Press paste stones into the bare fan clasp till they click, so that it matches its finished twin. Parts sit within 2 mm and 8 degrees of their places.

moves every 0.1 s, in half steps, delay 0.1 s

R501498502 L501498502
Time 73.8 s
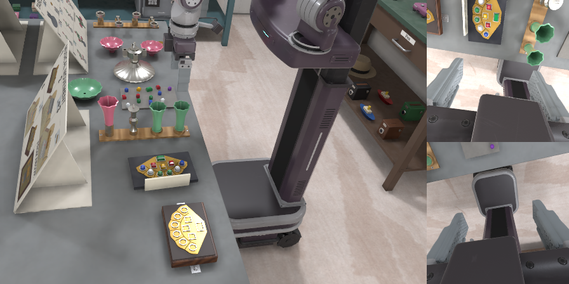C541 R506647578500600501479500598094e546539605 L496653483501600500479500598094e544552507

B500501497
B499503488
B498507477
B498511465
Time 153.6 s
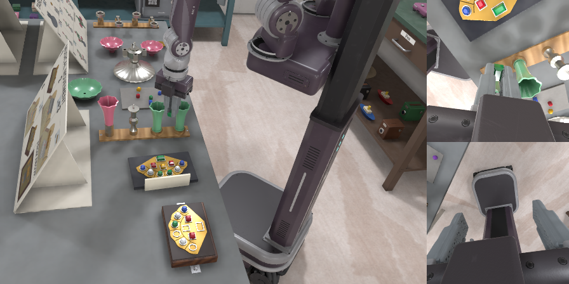C541 R532647606500600500554500584094e580540598 L494691492500600501408499538012e509566499

L539516392497474499500
L536516394497474499500
L537516393499474498500
L537516393497474499500
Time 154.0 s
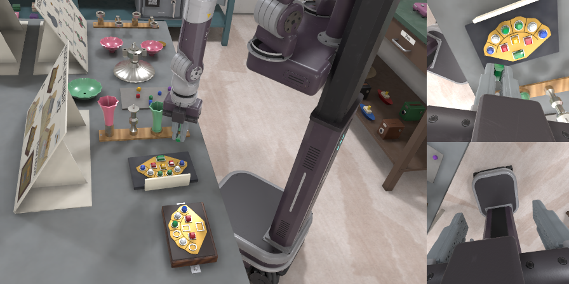C541 R533647606500600500554500584094e580540597 L501695469500600501402499520012e514569481

L537516393497474499500
L536518394497474499500
L536518394497474499500
L536518394497474499500
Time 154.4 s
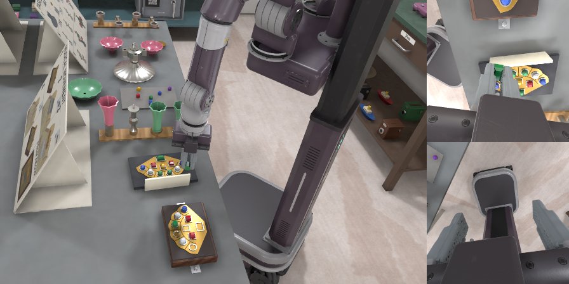C541 R533647606500600500554500584094e580540598 L508699447500600501400500501012e521575466

L537520395497474499500
L536524398497476499500
L532530403497480499500
L526540420497486499500
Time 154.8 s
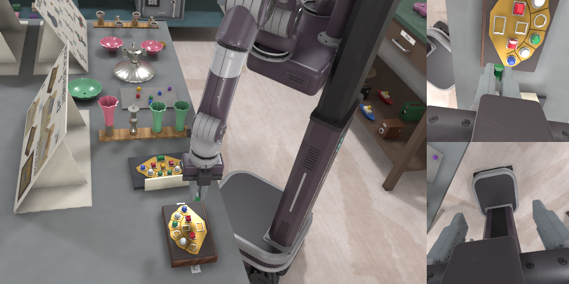C541 R533647606500600500554500584094e580540598 L516705422500600501402500481012e530586451

L519546446497492499500
L511540472
L505528490
L502514499
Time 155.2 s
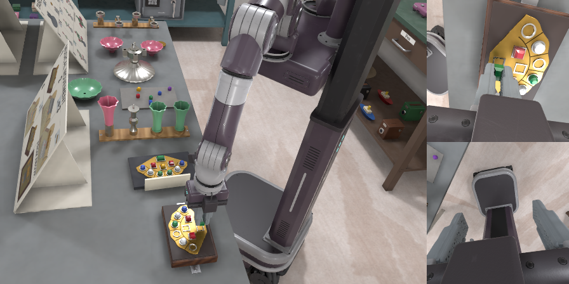C541 R533647606500600500554499584094e580540598 L518713415500600500402500478012e531594447

hold
hold
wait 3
L499498503
hold
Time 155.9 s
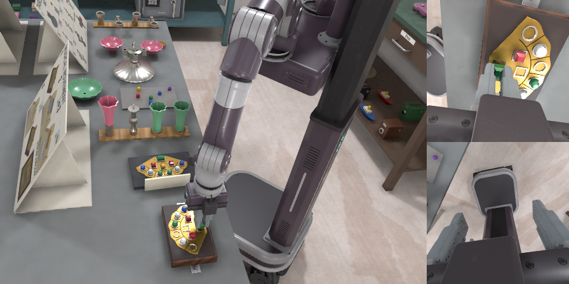C541 R533647606500600500554499584094e580540598 L518714415500600500402500478012e531596446

hold
hold
L501504502
L499510503
L499512503
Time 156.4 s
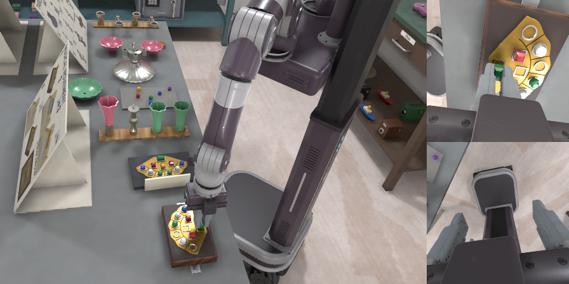C541 R533647606500600500554499584094e580540598 L518715415500600500402500478012e531596446

L501510502
L501510502
L501514502
L501516502
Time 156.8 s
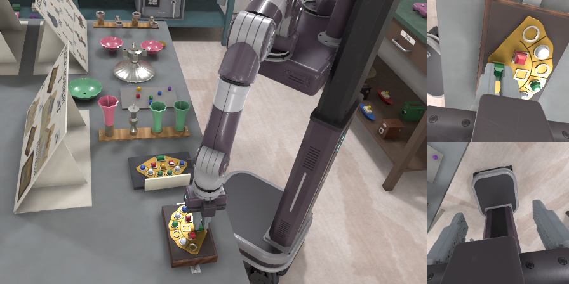C541 R533647606500600500554500584094e580540598 L518717415500600500402500478012e531598446

L501518502
hold
hold
L501508502
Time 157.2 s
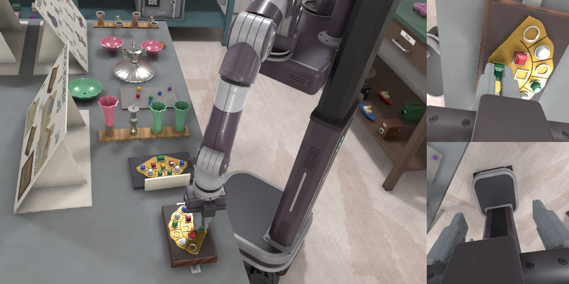C541 R533647606500600500554500584094e580540597 L518717415500600500402500478012e531599446

L501502502
L501496502
L501494502
hold
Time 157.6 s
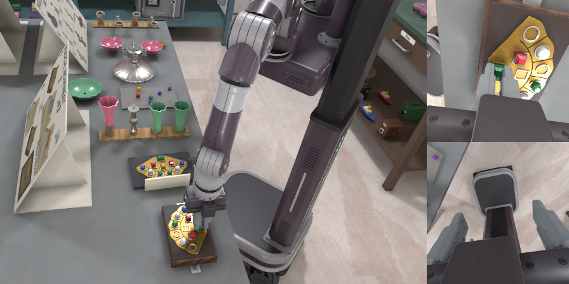C541 R533647605501600501554499584094e580540597 L518717415500600500402500478012e531598446

hold
L501494502500500500510
L501494502500500500505
hold
L501498502
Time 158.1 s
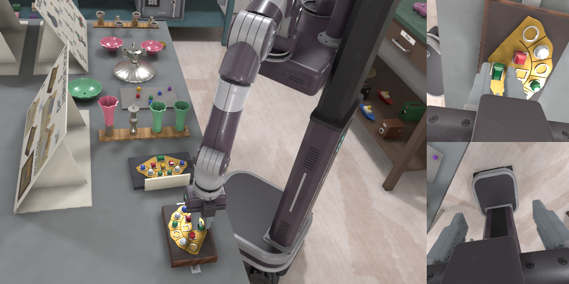C541 R533646606500600500554499584094e580540598 L518716415500600500402500478018e531598446

L499488503
L500468504
L495450522500502500500
L485444552
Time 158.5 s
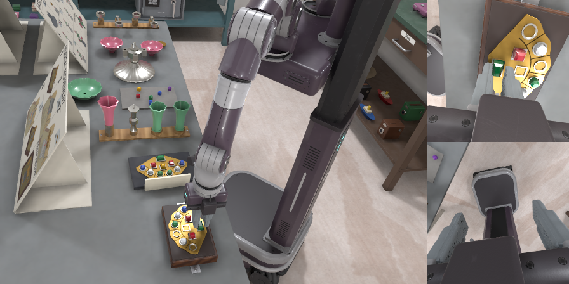C541 R533647606500600500554499584094e580540598 L518714415500600500402500478017e531595447

L475450578500504500503
L470460596500506500500
L467470603502508499500
L468476604502508499500
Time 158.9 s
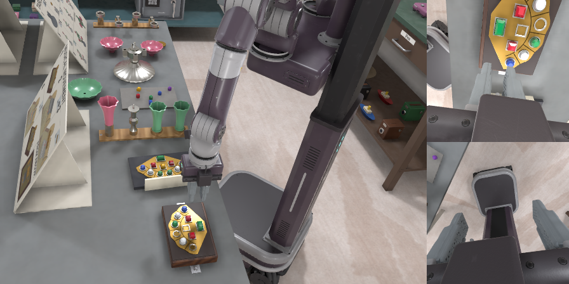C541 R533647606500600501554499584094e580540598 L513703430500600499402500481020e527582456

L468478604503508501500
L468480604503508501500
L467480607503508501500
L465478608501508502500
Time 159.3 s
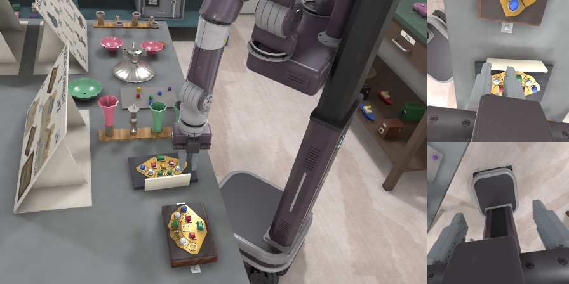C541 R533647606500600501554499584094e580540597 L506699452500600499401500487020e520575468

L467478607501508502500
L469480606503508501500
L469482606502508499500
L467482607502508499500
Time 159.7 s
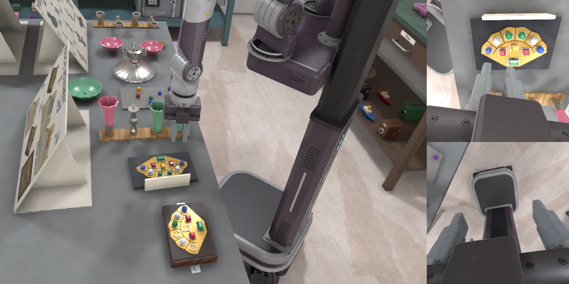C541 R533647606500600501554499584094e580540597 L499694474500600499400500493020e513569483

L465484608503508501500
L468486609503506501500
L468490609503508501500
L466492610503508501500
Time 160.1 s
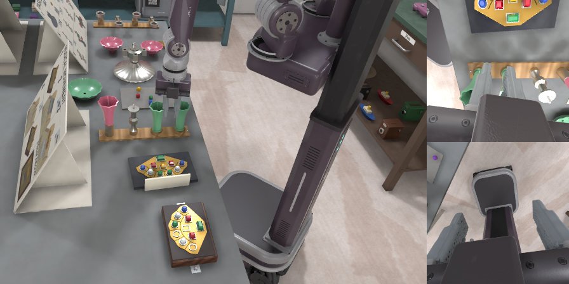C541 R532647606501600501554499584094e580540597 L492691496501600499400501498020e507566500

L466498610503508501500
L468506609503508501500
L467516607503508501500
L468526604503508501500
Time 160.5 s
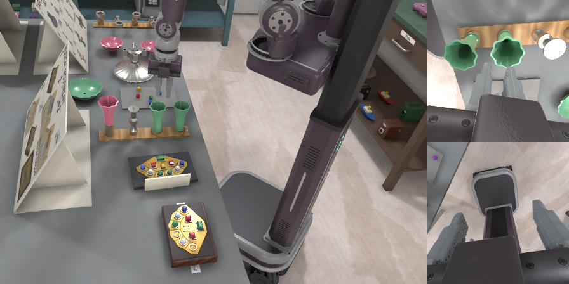C541 R532647606500600500554499584094e580540597 L484691519501600499400501504020e504567518

L470538600503508501500
L471550595504508502500
L476560590504508502500
L478568582503506501500
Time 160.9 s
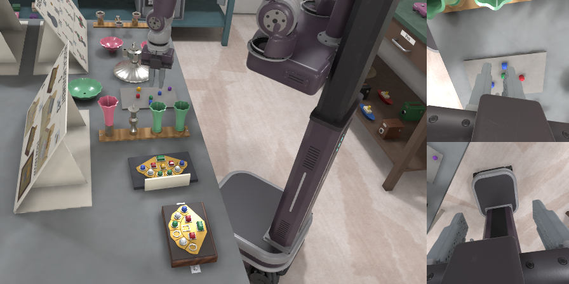C541 R532647606500600500554499584094e580540597 L478699540501600499400501510020e499576533

L481570568501504502500
L485568549501504502500
L493556530
L498540513
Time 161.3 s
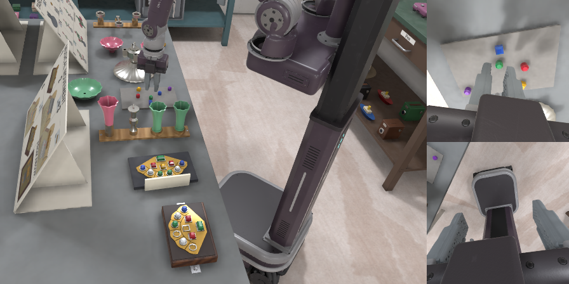C541 R532647606500600500554499584094e581540597 L473714554501600499401501513020e495591543

L500522504
L501508502
hold
hold
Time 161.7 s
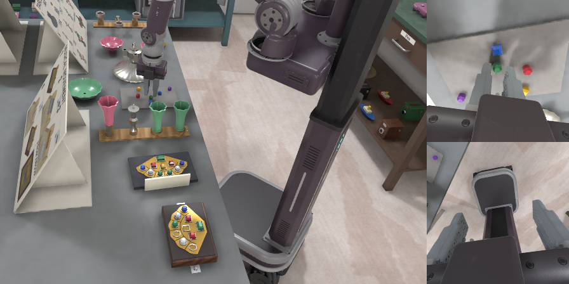C541 R533647606500600500554499584094e581540597 L473720556500600499401500514020e494597545

hold
hold
L502498499
hold
L503498498
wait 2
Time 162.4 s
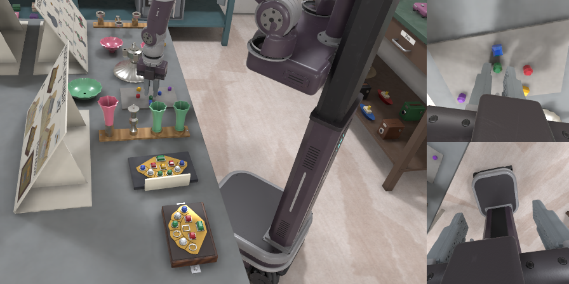C541 R533647606500600500554499584094e581540597 L473720555500600500401500514020e494597545

hold
L501508502
L501516502
L501516502
L500510500
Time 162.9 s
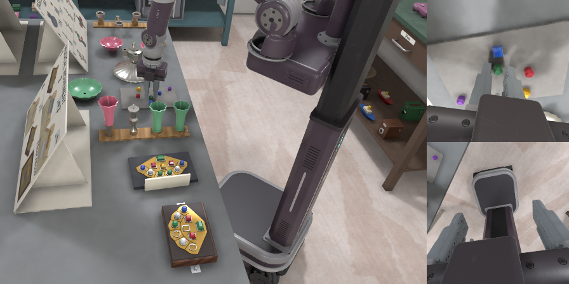C541 R533647606500600500554499584094e581540597 L473722556500600500401500514020e494599545

L502504499
L502500499
hold
L502498499501500502480
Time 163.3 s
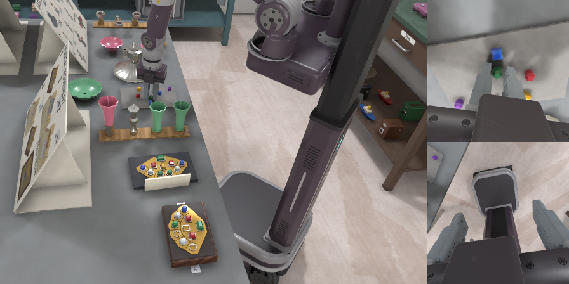C541 R533647606500600500554499584094e581540597 L473723556500600500401500514020e494600545

hold
L503498501500500500500
hold
hold
